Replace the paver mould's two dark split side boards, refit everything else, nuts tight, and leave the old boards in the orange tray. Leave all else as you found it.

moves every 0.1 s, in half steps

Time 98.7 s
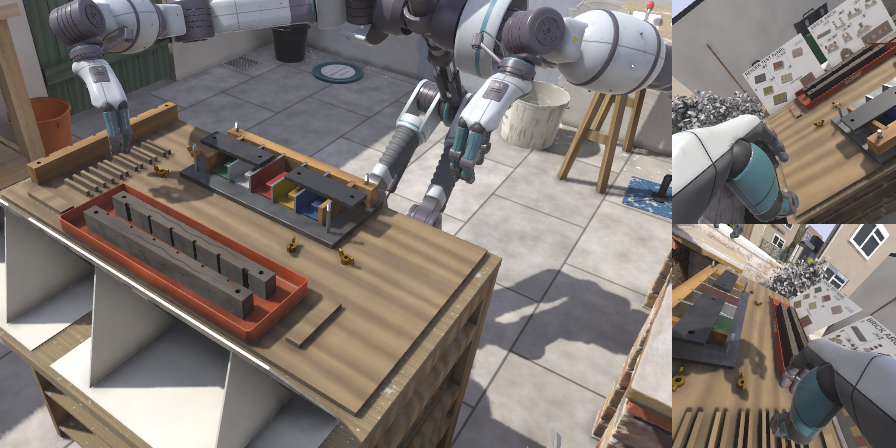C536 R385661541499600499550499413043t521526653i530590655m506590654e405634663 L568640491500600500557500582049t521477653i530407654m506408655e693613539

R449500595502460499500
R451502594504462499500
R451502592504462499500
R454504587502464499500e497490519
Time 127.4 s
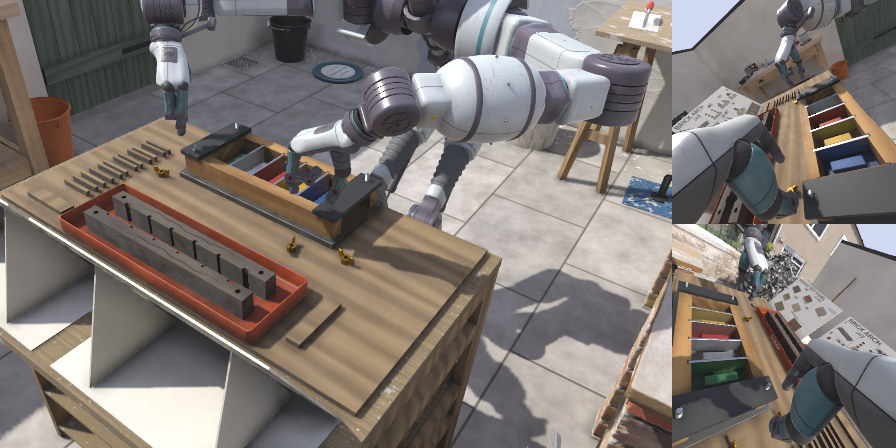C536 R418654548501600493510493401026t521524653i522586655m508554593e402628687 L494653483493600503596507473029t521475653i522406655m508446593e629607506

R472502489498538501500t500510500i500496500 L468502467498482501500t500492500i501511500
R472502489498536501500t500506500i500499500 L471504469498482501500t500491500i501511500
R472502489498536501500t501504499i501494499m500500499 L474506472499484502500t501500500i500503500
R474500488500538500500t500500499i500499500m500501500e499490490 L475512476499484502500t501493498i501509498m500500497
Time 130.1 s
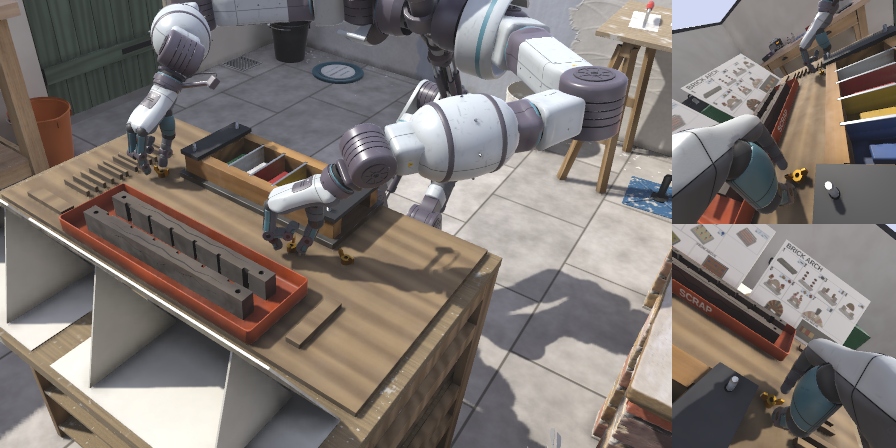C536 R402678542495600494442492419013t521535653i523581655m509555593e403634681 L485677472492600500600508497012t521465653i523419655m509446593e621613505

hold
hold
Rt500503500i500497500 Lt500498500
Rt500506500i501494500 Lt500495500i500504500
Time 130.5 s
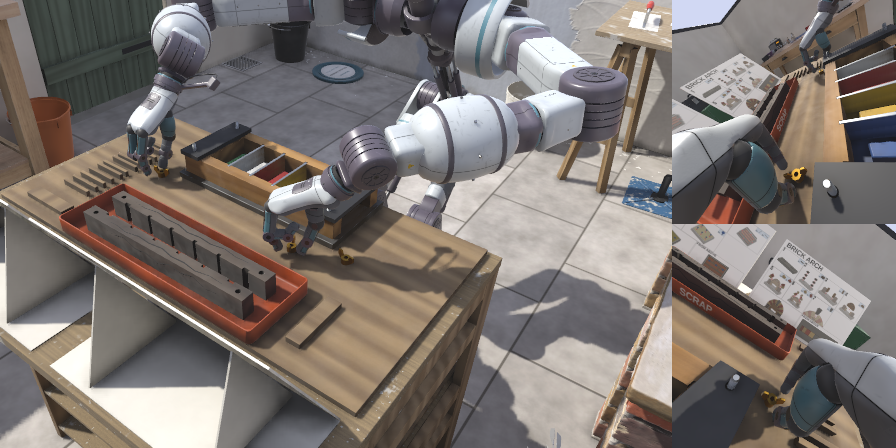C536 R402678542495600494442492419011t521536653i523580655m509555593e403635681 L485677472492600500600508497011t522464653i523419655m509446593e621613505

Rt500506500i501494500 Lt500495500
Rt500505500i501494500 Lt500495500
Rt500505500i501494500 Lt500496500i501504500
Rt500505500i501494500 Lt500496500
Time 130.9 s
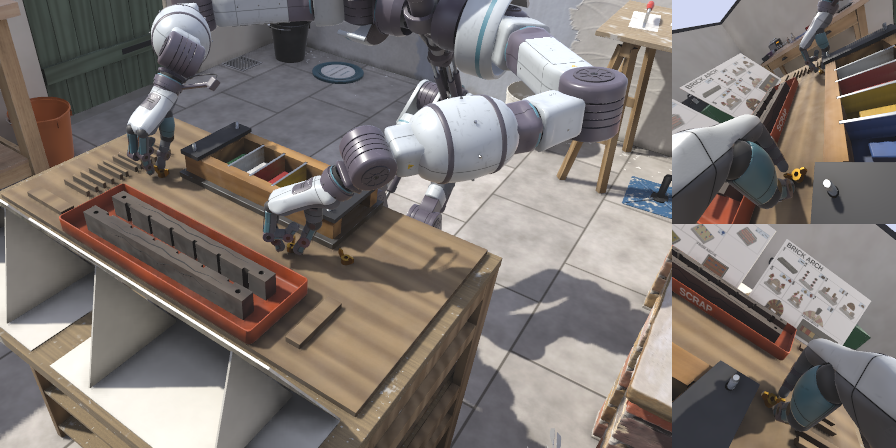C536 R402678542495600494442492419000t522543653i524572655m509555593e403635681 L485677472492600500600508497003t522458653i524424655m509446593e621613505

Rt500505500i501494500 Lt499496500i500504500
Rt500505500i501494500 Lt500496500i500504500
Rt500505500i500495500 Lt500496500i500504500
Rt500502499i500496499 Lt500495500i500504500
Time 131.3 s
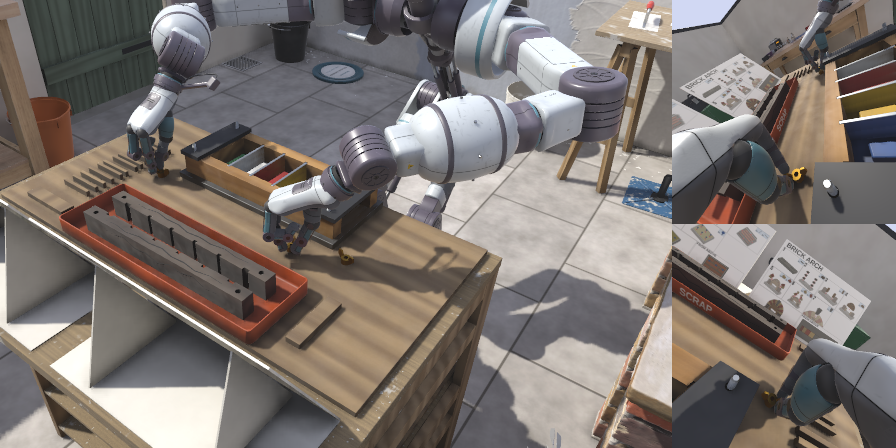C536 R402678542495600494442492419000t521547654i525568656m509555593e403635681 L485677472492600500600508497000t522454653i524429655m509446593e621613505

Rt501507497i501491497m500500498 Lt500496500i501504500
Rt501513495i502487495m500499496 Lt500495500i501504500
Rt502515495i503486494 Lt500497499i500503499
Rm500500496 Lt501492497i501508497m500500497
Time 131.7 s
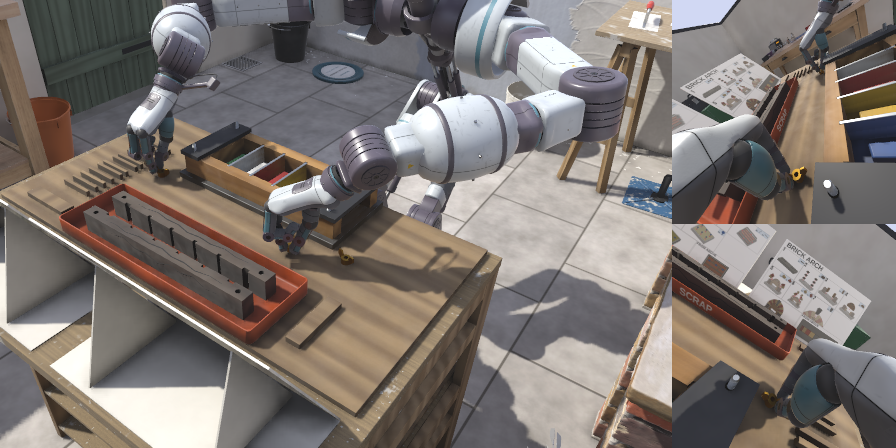C536 R402678542495600494442492419000t521548653i525566655m509554589e403635681 L485677472492600500600508497000t521452654i524431655m509446593e621613505

Ri502486495m500500496 Lt501488495i502513495m500501496
Rm500500496 Lt501487495
Rm500500496 Lt501486495i502513495m500500496
Lm500500496
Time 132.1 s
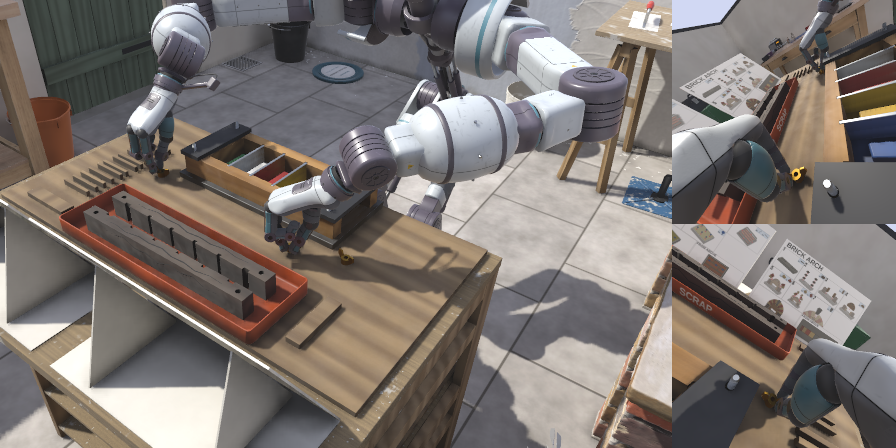C536 R402678542495600494442492419000t521548653i525566655m509554584e403635681 L485677472492600500600508497000t521450653i525432655m509446588e621613505

Rm500500496 Lt502487496m500500496
Lm500500496
Rm500500497
R500498500m500501497 L500494500m500500496
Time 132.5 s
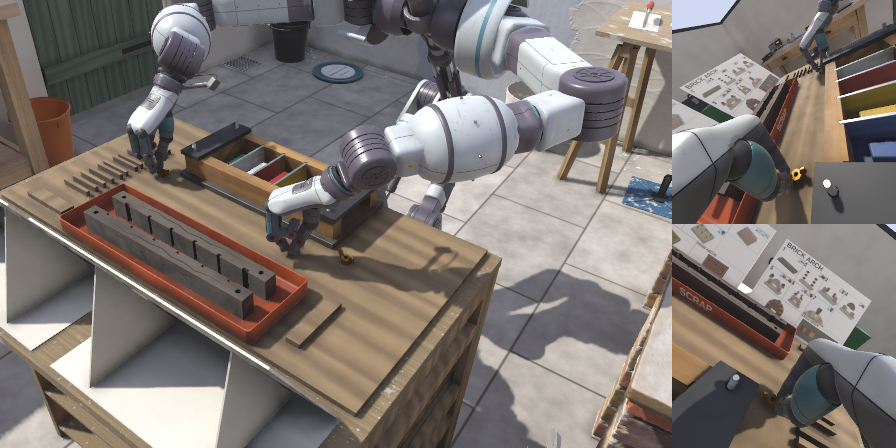C536 R402678542495600494442492419000t521548653i525566655m509554581e403635681 L485677472492600500600508497000t521450653i525432654m509446583e621613505

R500490500 L500472500
R500480500 L501442502m500499497
R501470502 L501416502
R501462502 L502404501
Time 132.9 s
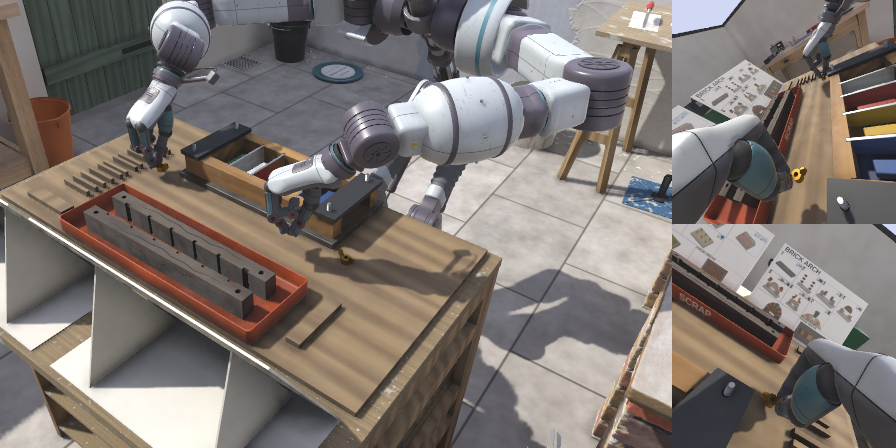C536 R402674542495600494442492419000t521548653i525566655m509555579e403634681 L485664473492600500600508497000t521450653i525432654m509445580e621608505

R500456500 L507412504500494500500m500499498
R500454500e498476494 L515430510502486499500
R500452500 L520456511502478499500
R500450500 L522478511500470500500e534468511
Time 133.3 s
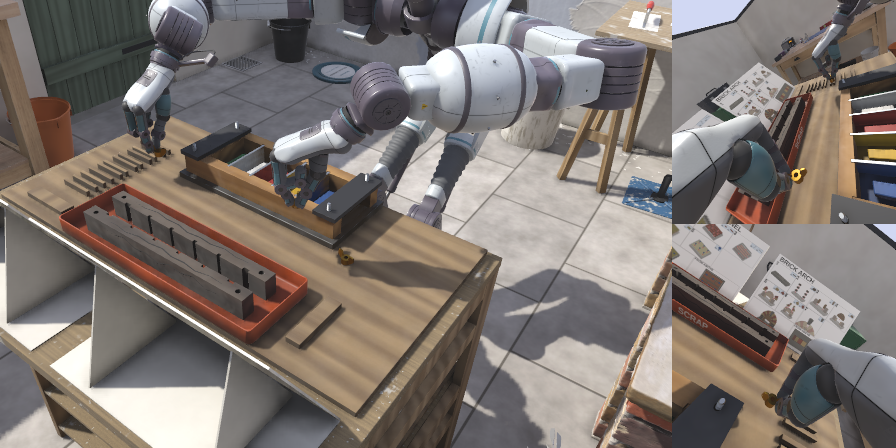C536 R402664542495600494442492419000t521548653i525566655m509555579e402629680 L488651474492600499599508509000t521450653i525432654m509444578e625599507

R502450499 L522492513500464500500e534472511
R506452500 L523496515500464500500
R515456500 L525498514500464500500
R527462499 L527500513500464500500
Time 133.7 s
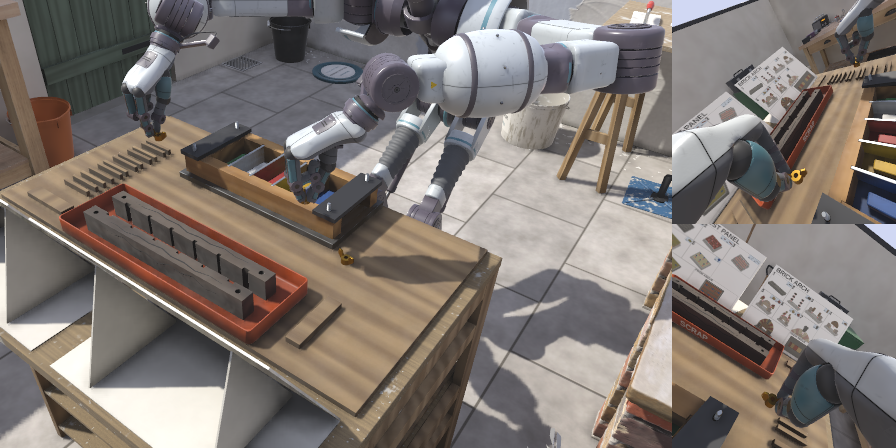C536 R404654542495600494442492419000t521548653i525566655m509555579e402626679 L493650477493600497593508535000t520450653i525432654m509444578e633593510

R539476500 L527500515500464500500
R545490498 L527500515499464498500
R548498499 L527500515499464498500e515484508
R546498500 L525500516500464500500t504487496i502512496
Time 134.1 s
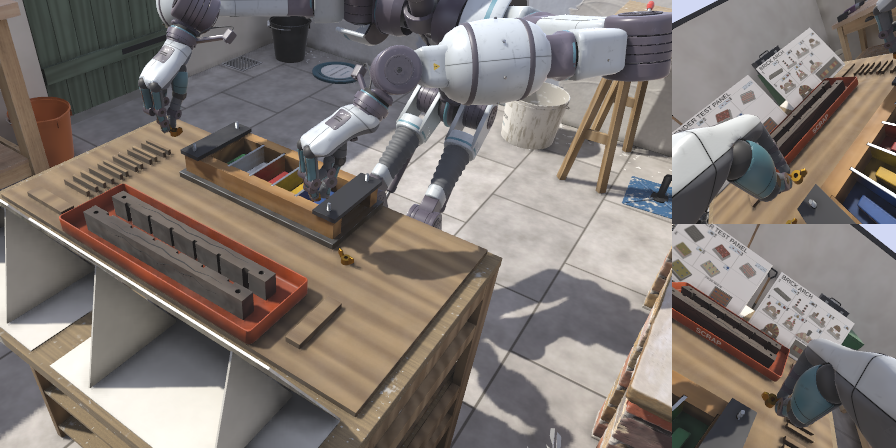C536 R414652542495600494442492419000t521548653i525566655m509555579e402625676 L499650480494600495581508559000t520450653i525432654m509444578e637588512

R541500499500498500500 L527500515500462500500
R535500499 L527500515500462500500
R527500499e500494494 L525498514500464500500
R521500500 L525500514499466498500
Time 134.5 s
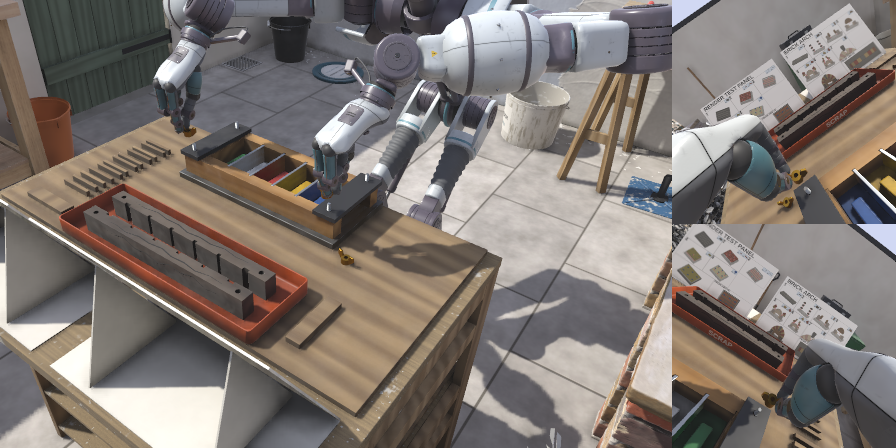C536 R421651542495600493442492419000t521548653i525566655m509555579e402625674 L505650483494600494562508578000t521450653i525432655m509444578e639585514

R513500501 L515500508499478498500
hold
hold
hold
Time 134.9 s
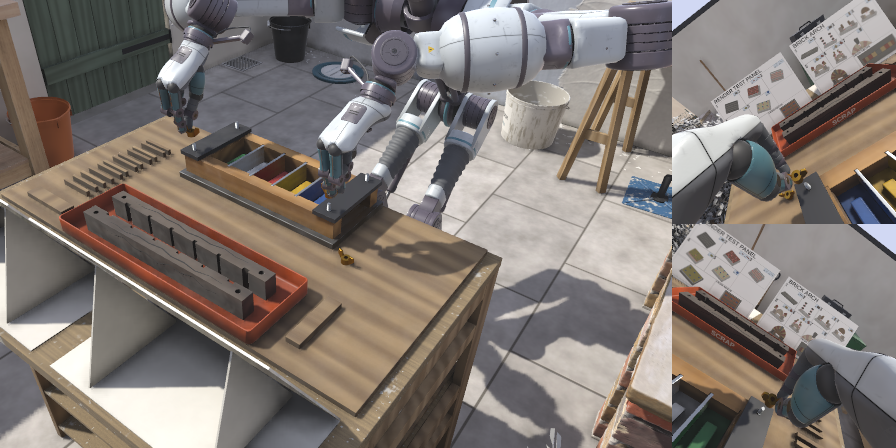C536 R422652542495600494442492419000t521548653i525566655m509555579e403624674 L506650484496600493557508582000t521450653i525432655m509444578e639584514

hold
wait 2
R502508501 L501508502t505487495
R505518505 L499518502
R505524505 L499524502e498518494
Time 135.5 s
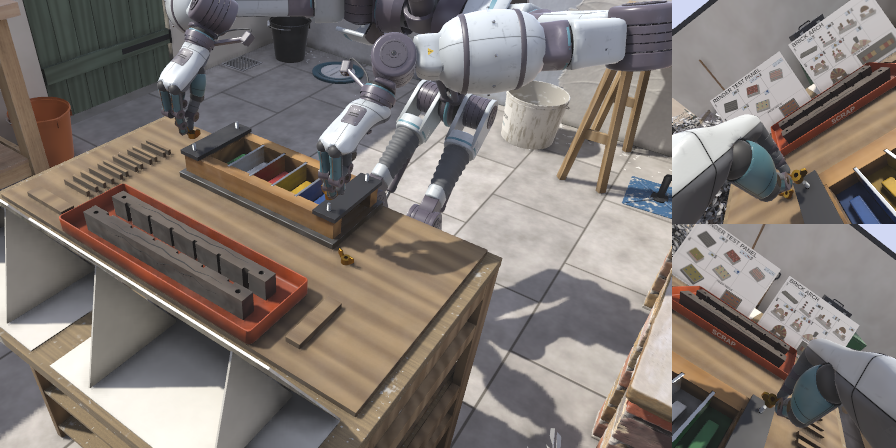C536 R422653542495600494442492419000t521548653i525566655m509555579e403625675 L506652484496600493557508582000t521450653i525432655m509444578e639584514

R502522501 L499522502e498518494
R500516500 L500516500e501508498
R499508498 L499510498
R498508499 L499508498
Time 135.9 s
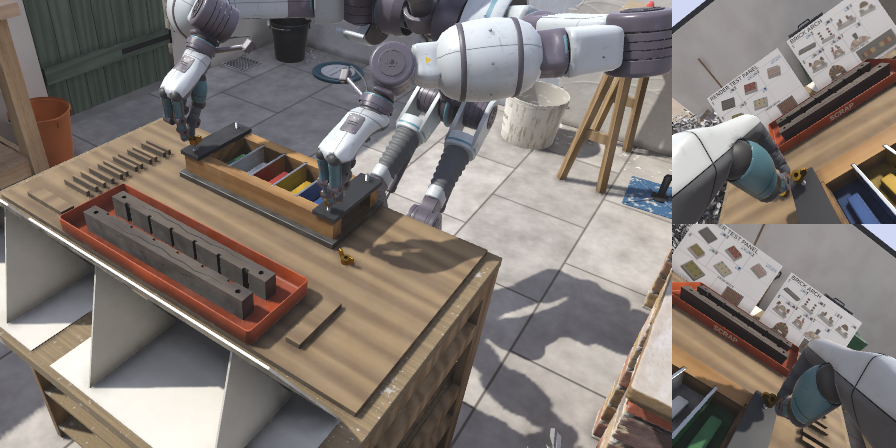C536 R423657542495600494442492419000t521548653i525566655m509555579e402627675 L506656484496600493557508582000t521450653i525432655m509444578e638586513

R498506499 L499508498
R498506499 L499508498
R500506500 L500508500
hold
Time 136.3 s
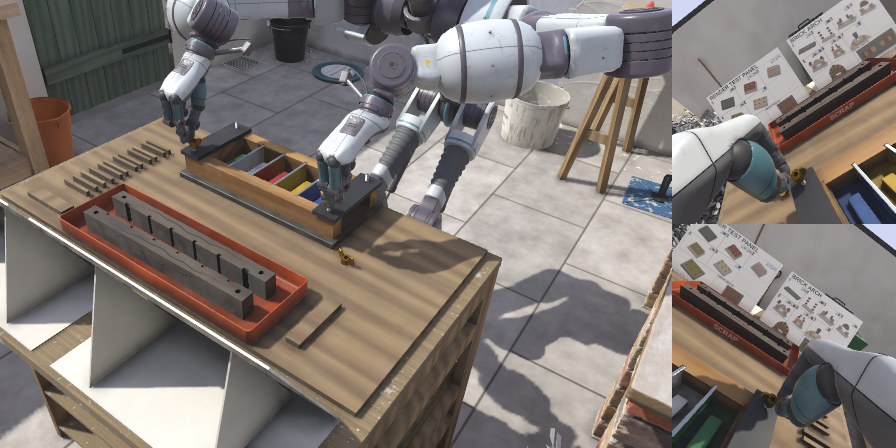C536 R422658542495600494443492419000t521548653i525566655m509555579e403628675 L506656484496600493557508582000t521450652i525432655m509444578e638587513

hold
hold
hold
hold
L500500500
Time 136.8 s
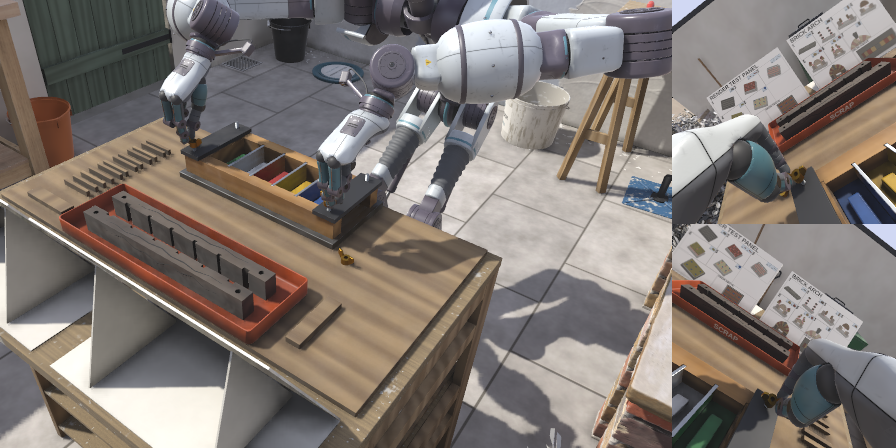C536 R422658542495600494443492419000t521548653i525566655m509555579e403628675 L506656484495600493557508582000t521450652i525432655m509444578e638587513

L501494502
L501494504
L501498504
L501504504
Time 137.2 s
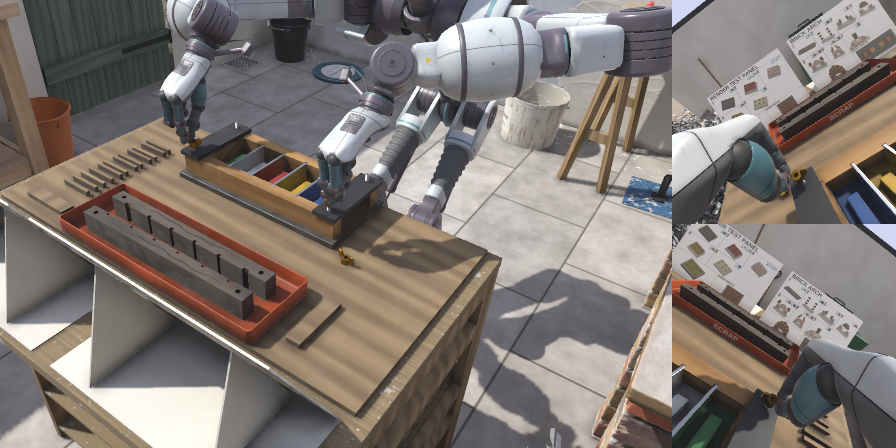C536 R422658542495600494442492419000t521548653i525566655m509555579e402628675 L506656484496600493557508582000t521450653i525432655m509444578e638586513

L501508502
hold
L500502500
L500500500
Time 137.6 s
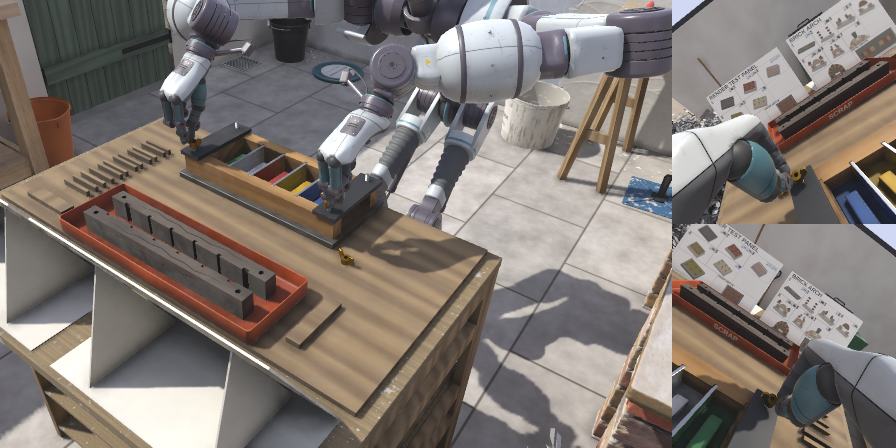C536 R422658542495600494442492419000t521548653i525566655m509555579e402628675 L506657485496600493557508582000t521450653i525432655m509444578e638587513

hold
hold
L500504500
L500506500
hold
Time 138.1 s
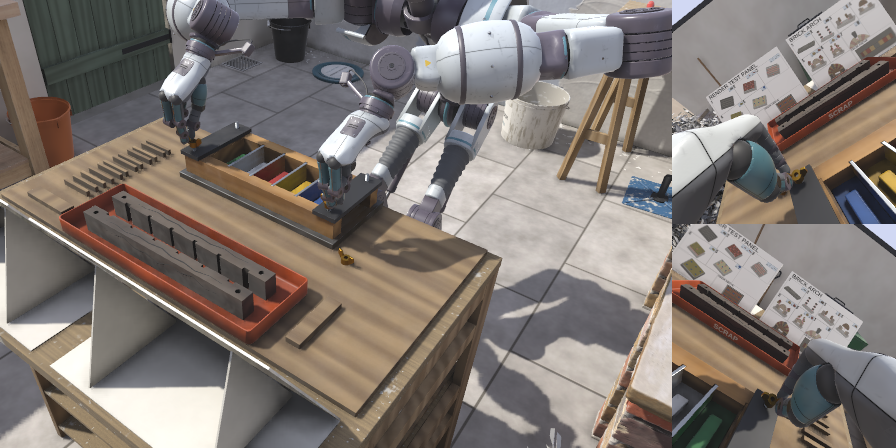C536 R422658542495600494442492419000t521548653i525566655m509555579e402628675 L506658485496600493557508582000t521450653i525432655m509444578e638587513

hold
hold
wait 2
R500506500 L500504500
R500510500t502510497i502489496m500501500 L500508500t504490497i501510496
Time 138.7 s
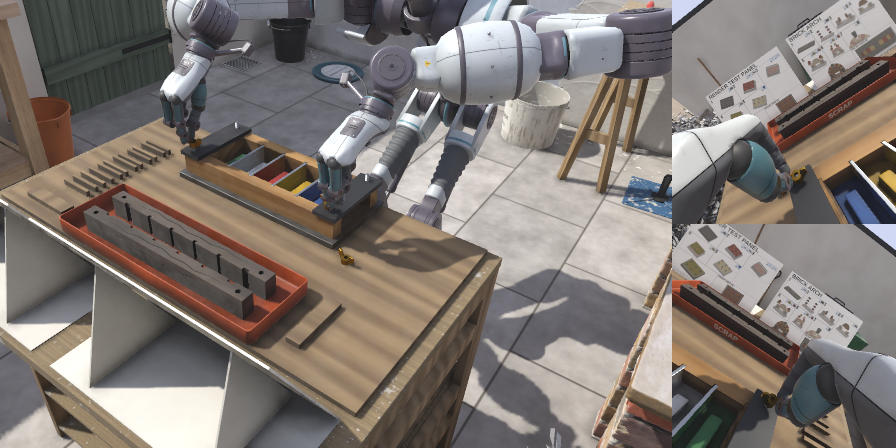C536 R422659542495600494443492419000t521548653i525566655m509555579e402628675 L506658485496600493557508582000t521450653i525432655m509444578e638587513

R500508500t501504499i501496499m500501500 Lt501497499i500503499
Rt500499500i500501500m500499500 Lt500501500i500499500
Rm500499500
Ri500501500 Lt501500500i500499500
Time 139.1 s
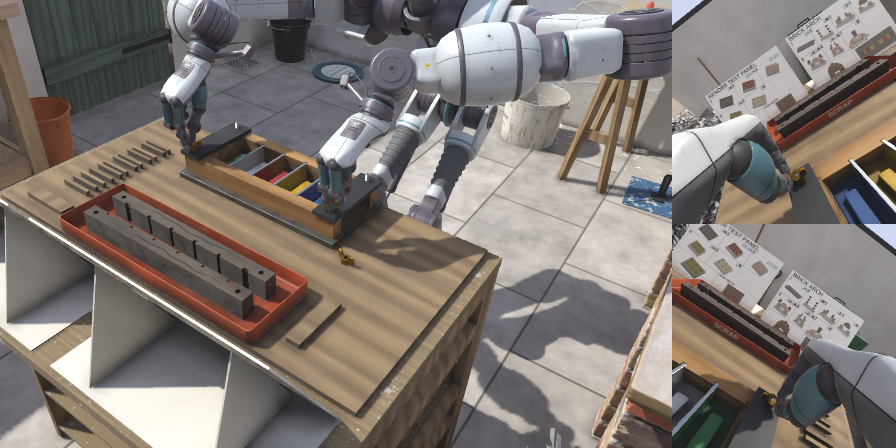C536 R422660542495600494443492419000t521546653i525568655m509555579e403628675 L506659485496600493557508582000t521452653i524431655m509444578e638587513

Rt500499500i500501500 Lt501500500i500499500
Rt500497500i499503500 Lt501502500i500497500
Rt501493499i499508499m500500504 Lt501508500i499493500m500502503
Rt501492500i499509500 Lt501510500i499493500m500501505
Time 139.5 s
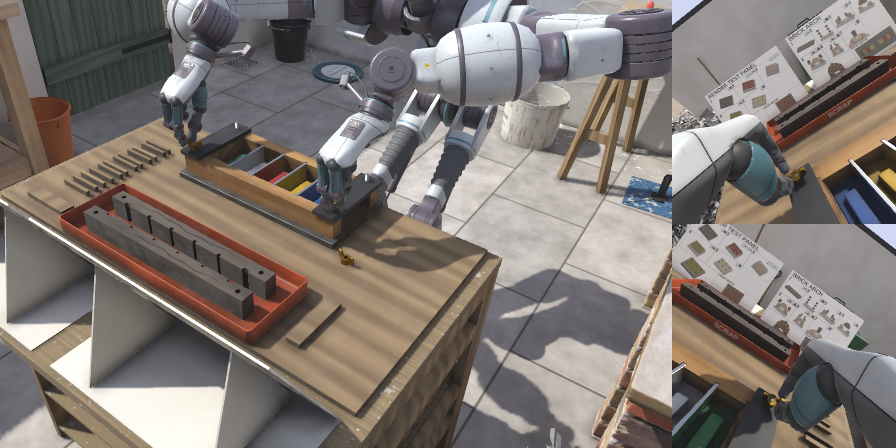C536 R422660542495600494442492419002t521541653i524572655m509555581e403628675 L506659485496600493557508582001t522457653i524426655m509445580e638587513

Rt500495500i499507500m500499509 Lt500507500m500501510
Rm500500506
Lm500500504
R502500499i500501500m500500503 Lt500501500i500498500m500500503
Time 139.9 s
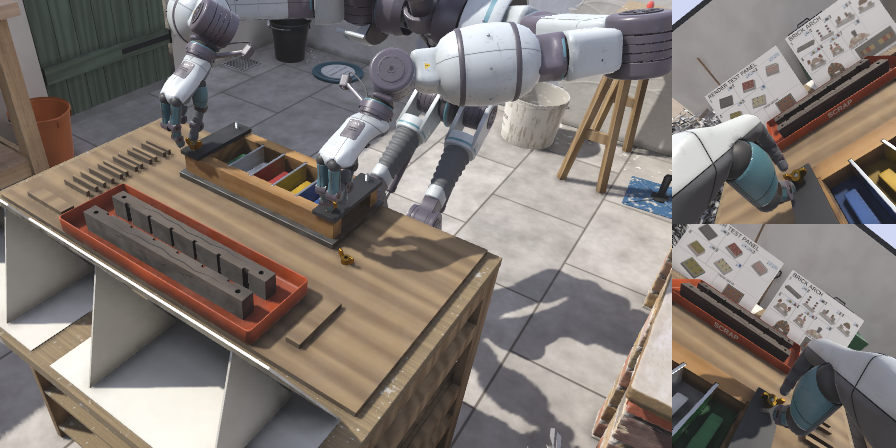C536 R422660542495600494442492419008t521538653i523578655m509554588e403628675 L506659485496600493557508582007t522462653i524422655m509446588e638587513

R506496500501500498500t500496500i499504500m500500503 L496498507504500499500t500505500i499495500m500500503
R512494499505500496500t500493500i499508500 L490494515505500496500t500508500i499492500
R514496498507500496500t500490500i499510499m500500503 L487496520505500496500t500511500i499490500m500500503
R514500498505500496500t500489500i498511499e501490487 L487500520505500496500t500511500i499489500
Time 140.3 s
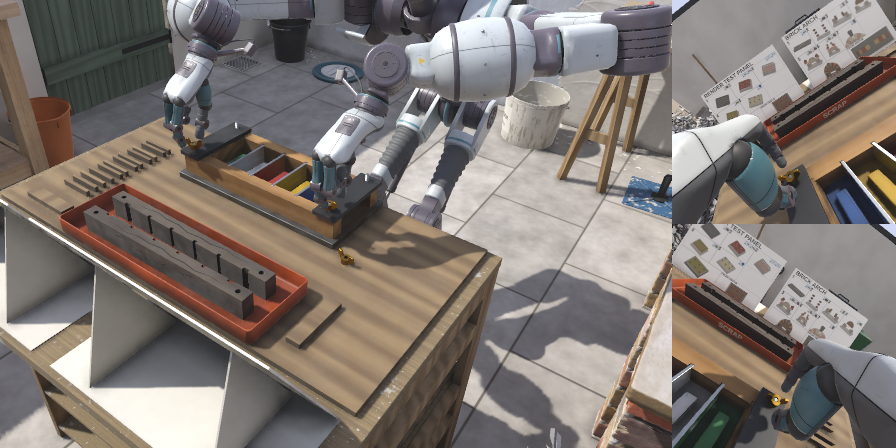C536 R425659542498600497442496418020t521530653i523586655m509554591e403628673 L504658488498600497557504582021t521471653i523413655m509446592e636586512

R513502501505500496500t500489500i499511500m500500502 L489504520507500496500t500512500i499489500
R513502501505500496500t500488500i499511500 L489502520507500496500t500511500i499489500
R506504507503500497500 L493500521503500497500i499493500
R500502516 L498500521
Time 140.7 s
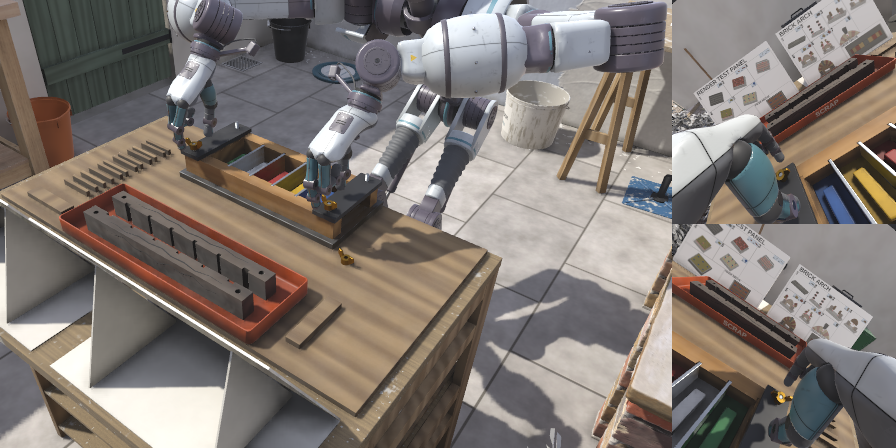C536 R427660543500600500442500418038t521517653i521598654m509554593e403627672 L502658492500600500557500582038t521483653i521401655m509446593e632584512

R497500526 L503500526e502502499
R496500530 L506500529e506502500
R503500532 L514500529e515502502
R511502532 L523502529
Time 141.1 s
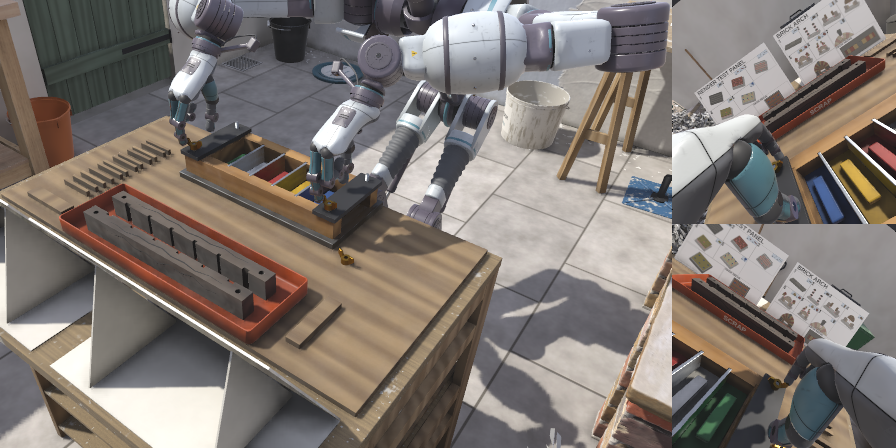C536 R427660550500600499442499418040t521517653i521600654m509554593e402627678 L504658498500600500557501582040t521483653i521399655m509446593e634584512

R521500530 L531500521
R530500525 L535500513
R533500516 L536500503i500504499
R536500504502500499500i501496500 L535500490i500505499
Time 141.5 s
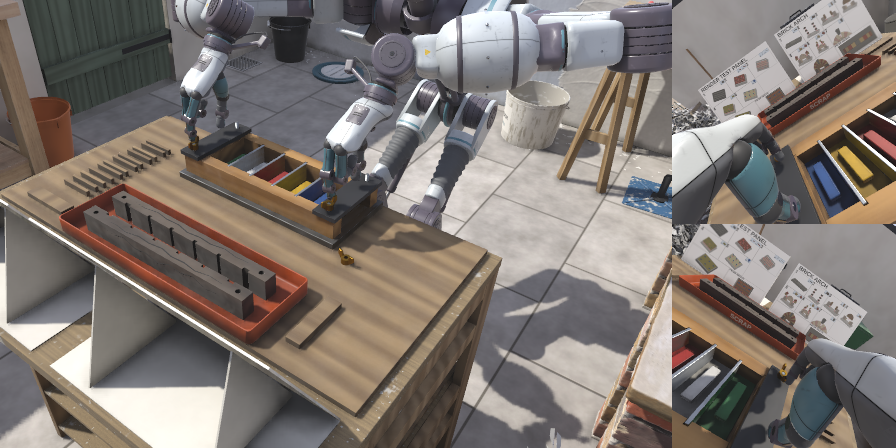C536 R433660554500600499442499419041t521517653i520602654m509554593e402627681 L511658501500600500557500582040t521484653i522400654m509446593e640585514

R535500490i501495500 L527500478
R529500477 L517500470
R518500468e503494464 L503502466
R505500465i501499501 L491502467i499498500
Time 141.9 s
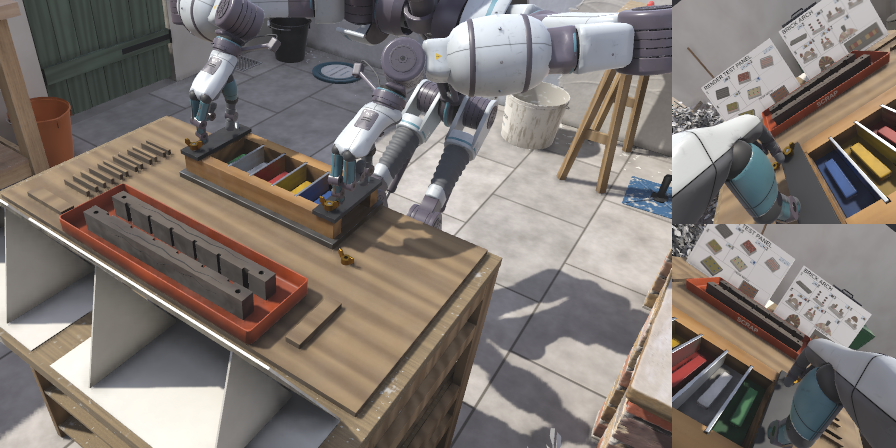C536 R438659550500600500442500419039t521516653i521596654m509554593e403627675 L514658495500600500557500582038t521484653i522405654m509446593e644586515

R493500467i501501501 L480502472i498497501e481504493
R482504472 L474502480i498495501
R474502480i500504500 L468502490i499494501
R470502488i500505500 L465502501i499494500
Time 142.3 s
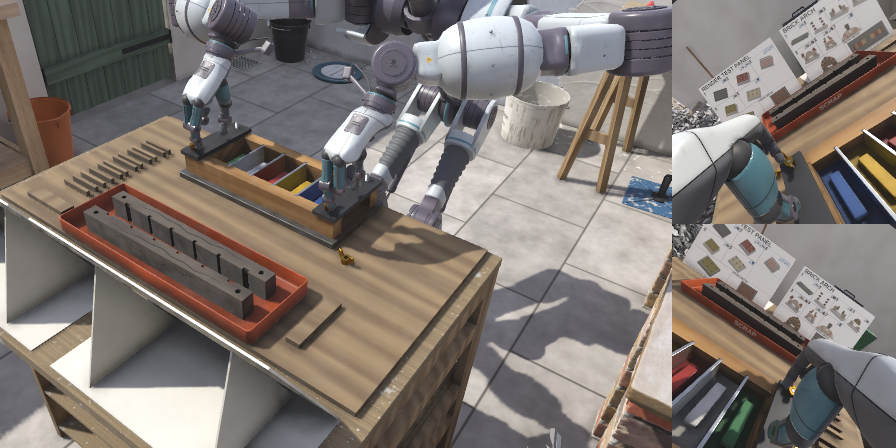C536 R434660545500600500442500418038t521516653i522595655m509554593e403627670 L509659491500600500557500582039t521483653i521402655m509446593e639586513

R466502499i499506500 L469500515
R468502511 L473500524i500497500
R475500521i499505500 L484498531
R481500530i499503499 L493500535
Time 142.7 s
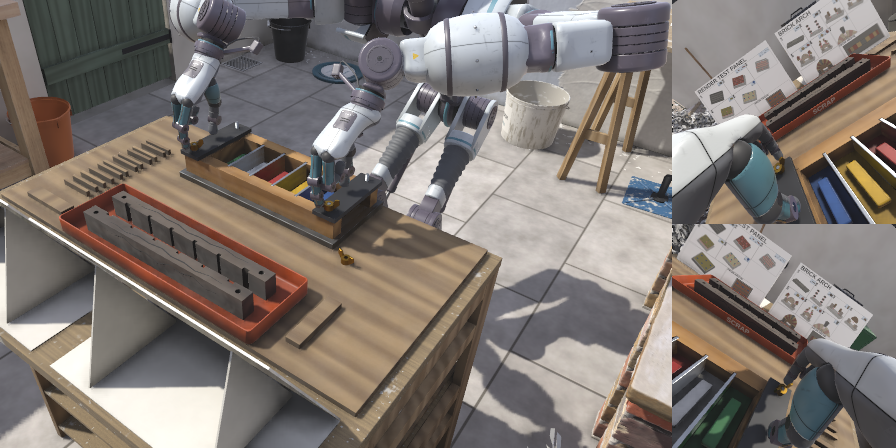C536 R428660547500600500443500418041t521516653i522601655m509554593e403627674 L504659496500600500556500583042t522484653i520396655m509446593e634584513

R493498533e496492538 L505500534i501503500
R503498534 L517500531i501504500
R514498529i499497500 L527498522i501505500
R525500522i499496500 L532498512i501506500
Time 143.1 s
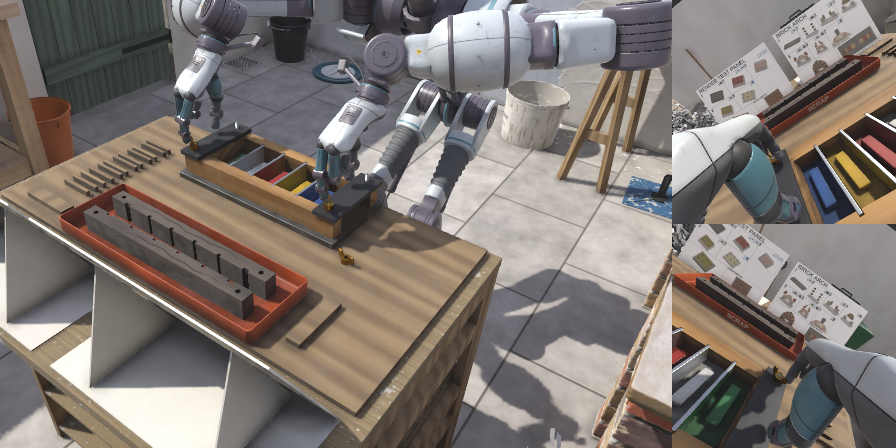C536 R429660553500600500442500418043t521516653i521604654m509554593e402626681 L508659501500600500557500582041t522484653i521397655m509446593e636584513

R530500512i499495500 L533500499i501507500e535512505
R534500503i500494500 L532502487e530516504
R533500491i500493500 L525502477
R528500480i500494500 L517500470
